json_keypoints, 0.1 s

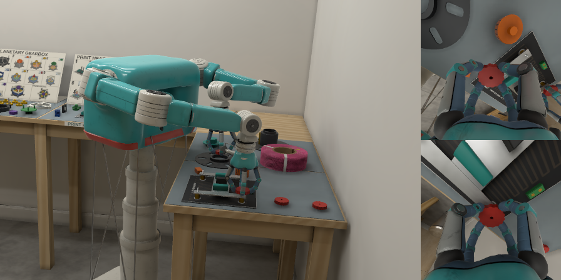R 536 -117 912, 0 0 -100, 83 56 1, 39, tips 0 -24 123, 27 0 122, 0 28 123, -26 0 123. L 349 38 960, 11 0 -99, 83 56 9, 39, tips 0 26 122, 26 0 123, 0 -26 123, -26 0 122. Base. Camera 1240 -1338 1471, -54 79 -28, 81 58 6
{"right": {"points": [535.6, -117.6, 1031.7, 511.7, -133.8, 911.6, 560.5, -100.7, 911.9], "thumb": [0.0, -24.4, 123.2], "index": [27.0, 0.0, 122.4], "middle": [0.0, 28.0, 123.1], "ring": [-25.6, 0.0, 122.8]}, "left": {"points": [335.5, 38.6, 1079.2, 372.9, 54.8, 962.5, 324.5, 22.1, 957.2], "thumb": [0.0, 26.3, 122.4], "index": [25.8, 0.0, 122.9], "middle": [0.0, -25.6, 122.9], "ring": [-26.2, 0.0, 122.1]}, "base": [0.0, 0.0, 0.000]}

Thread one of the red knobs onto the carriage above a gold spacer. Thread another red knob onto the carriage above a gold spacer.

{"right": {"points": [535.4, -117.6, 1031.5, 517.5, -129.7, 911.4, 554.3, -104.9, 911.6], "thumb": [0.0, -7.3, 115.2], "index": [3.9, 1.0, 112.4], "middle": [1.0, 2.1, 111.1], "ring": [-1.8, 1.0, 111.0]}, "left": {"points": [335.1, -10.2, 1072.8, 355.1, 6.1, 953.6, 325.3, -26.1, 952.3], "thumb": [0.0, 9.6, 115.1], "index": [2.4, 0.5, 112.0], "middle": [2.0, -1.6, 111.9], "ring": [-3.2, 1.0, 111.2]}, "base": [-0.2, 0.0, 0.000]}
